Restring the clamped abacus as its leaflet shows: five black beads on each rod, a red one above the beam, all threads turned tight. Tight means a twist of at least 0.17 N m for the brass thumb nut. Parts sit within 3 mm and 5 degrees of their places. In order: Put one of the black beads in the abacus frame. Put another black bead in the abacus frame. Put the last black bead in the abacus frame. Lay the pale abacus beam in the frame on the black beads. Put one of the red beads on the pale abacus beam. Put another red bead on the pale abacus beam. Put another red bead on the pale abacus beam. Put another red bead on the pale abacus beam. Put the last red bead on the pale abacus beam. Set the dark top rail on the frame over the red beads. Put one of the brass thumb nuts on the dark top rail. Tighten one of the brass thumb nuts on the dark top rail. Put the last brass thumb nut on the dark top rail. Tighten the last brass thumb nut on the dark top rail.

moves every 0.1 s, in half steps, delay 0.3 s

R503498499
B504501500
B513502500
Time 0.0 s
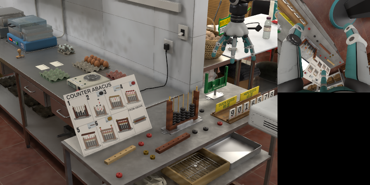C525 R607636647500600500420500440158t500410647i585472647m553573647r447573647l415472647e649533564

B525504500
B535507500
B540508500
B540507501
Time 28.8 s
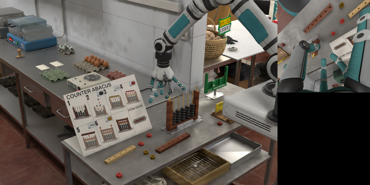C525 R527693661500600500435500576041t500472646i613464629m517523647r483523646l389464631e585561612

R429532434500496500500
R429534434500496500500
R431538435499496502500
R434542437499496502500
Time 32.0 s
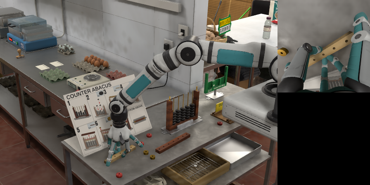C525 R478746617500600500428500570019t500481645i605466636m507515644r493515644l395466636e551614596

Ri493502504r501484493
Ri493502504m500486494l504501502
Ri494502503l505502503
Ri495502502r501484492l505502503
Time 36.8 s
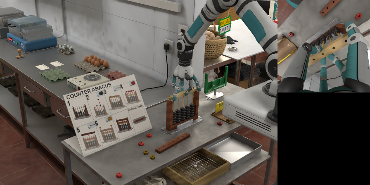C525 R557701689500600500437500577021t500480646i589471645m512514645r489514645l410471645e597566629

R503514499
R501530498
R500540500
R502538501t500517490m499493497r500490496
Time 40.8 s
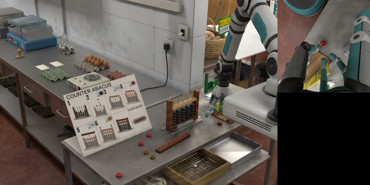C525 R609731689500600499461500592034t500475647i611464630m515520646r485520646l393465634e619575645

hold
hold
hold
hold
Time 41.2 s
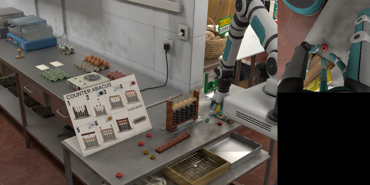C525 R609736689500600500461500592034t500475647i612464630m515520646r485520646l393465634e619581648

R498498499
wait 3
R502518497
R504538498t500502500m499499500r501499500l494498495
R503544499t500505500m497496500r502496500
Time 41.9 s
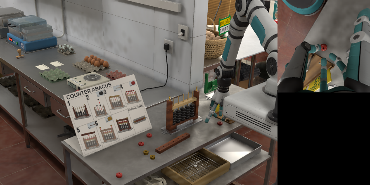C525 R609736689500600500461500592034t500475647i611464631m515520646r485520646l393465634e618581648

R501538498t500505500
R501522498t500505500m497496500r503496500
R501506498t500502499m499499499r501499499
Rt500505497i500500499m498497498r503497498l500500499
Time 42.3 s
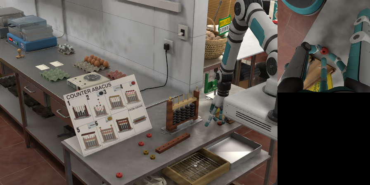C525 R609743689500600500461500592031t500477647i611464631m514519646r486519646l390464632e618586650

Rt500508495i497501503m496494496r504494496l503501503
R501496498t500509496i494502505r505493497l506502505
R501478498i494502505m495494497l506502505
R501454498t500507497i494502505r504494497l506502505
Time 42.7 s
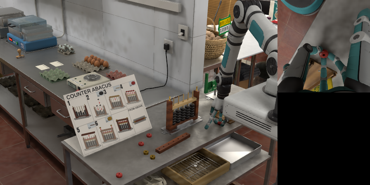C525 R609746689500600500461500592024t500481646i611464631m512517646r488517646l389464631e618589651

R501424498i494502504l506502504
R501404498i496501503l504501503
R497394501
R491392503
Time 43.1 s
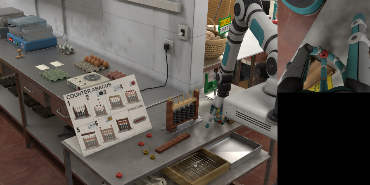C525 R609741689500600500461500592022t500482646i604466637m512516646r488516646l396466637e618585650

R479394506
R468398508
R453406512498494499500
R438416517498486499500
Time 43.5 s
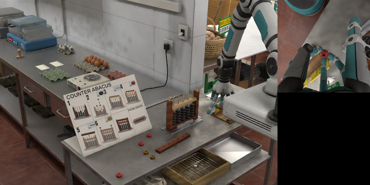C525 R608720689500600500461499592022t500482646i599467640m511516646r488516646l401468640e620568640

R423432521500480500500
R413448526500476500500
R407462527499476502500
R409476526499478502500
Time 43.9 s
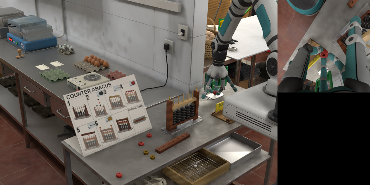C525 R598699692500600500457500590022t500482646i600467640m511516646r488516646l400467640e617558630

R429494520500482500500
R453508512500488500500
R479508506
R494502501
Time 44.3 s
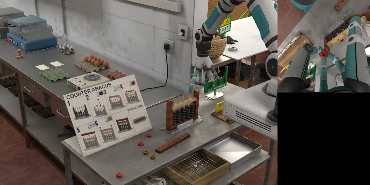C525 R578691697500600500442500581022t500482646i600467640m511516646r488516646l400467640e609559629

hold
hold
hold
hold
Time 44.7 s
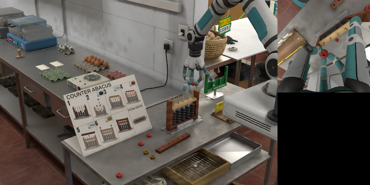C525 R572692699501600499438501578022t500482646i600467640m511516646r488516646l400467640e606563630

R503498499
R504498501
hold
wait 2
R502516497
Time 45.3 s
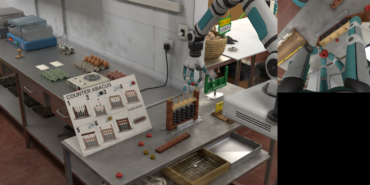C525 R572692699500600500438501578022t500482646i600467640m511516646r488516646l400467640e606563630

R501534496r505494496
R501538496
R501532498t500505497m496496497r504496497
R503536499t500502499m499499499r501499499
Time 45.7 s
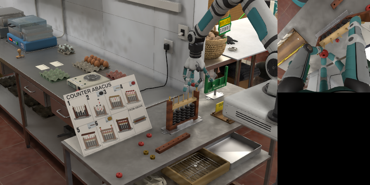C525 R572695699500600499438501578022t500482646i600467640m511516646r488516646l400467640e606563631

R503542499t500499500m500501500r499500500
R501548498r499500500
R501544498t500499500m500501500r499500500
R501526498t500499500m501501500r500501500
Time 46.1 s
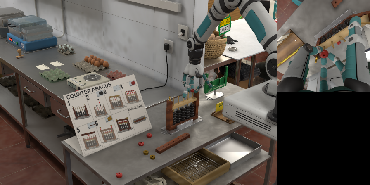C525 R572703699500600499438501578024t500482646i600467640m512516646r488517646l400467640e604568634

Rt500497500m502502500r499503500
R504498498t500494500i504499497m504504500r497505500l496499497
Rt500494500i508497493m503504500l492497493
hold
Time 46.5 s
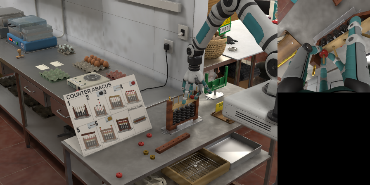C525 R572711699500600499438501578027t500480646i600467640m512518646r487517646l400467640e602573637

R500494500i506498495l494498495
R500478500t500497500i506499496m502502500r498502500
R498460499i511497491l489497491
R492436502i508498493
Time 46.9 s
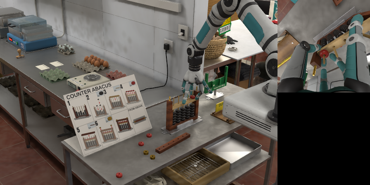C525 R572711699500600500438501578037t500474646i603466638m516521646r484522646l397466638e603573637

R480422508i505498495l492498493
R461430515500510500500
R446452520500520500500
R436480525500528500500
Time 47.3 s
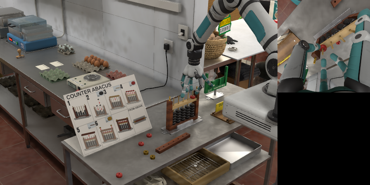C525 R570701699500600500438500578042t500471646i611464631m517523646r483523646l390464632e603569634

R435504526500532500500
R441532523500526500500
R451556520501516503500
R465576513501508503500
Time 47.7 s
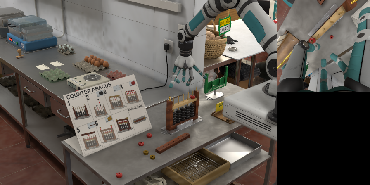C525 R558693704500600500451500587042t500471646i612463629m517523646r483524646l387464629e600568633

R476588508
R488596504
R496596502
R500594500
